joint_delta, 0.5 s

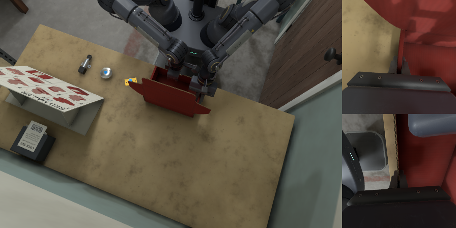R joints -6 48 52 93 -50 80 -21, 404 37 34, 0 0 -100, 100 6 0, 3. L joints -3 16 11 116 -57 35 55, 488 178 35, 50 2 -87, 4 -100 0, 9. Torso joints 343. Base. Camera 836 176 1049, -24 -9 -97, -36 93 1

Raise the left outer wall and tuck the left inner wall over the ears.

R499503501502500500494497 L469542466503405487594501 T499 B500500500
